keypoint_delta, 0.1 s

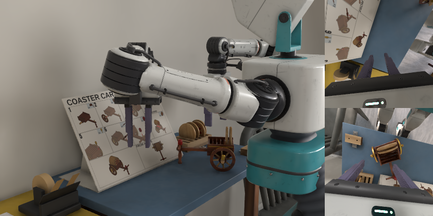R 188 340 1383, 0 100 0, -57 0 -82, 104. L -70 344 1122, 0 100 0, 99 0 -15, 40. Camera 492, 0 21 98, 100 1 0

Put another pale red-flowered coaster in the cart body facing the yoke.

R478508546534500464464500537 L500500500
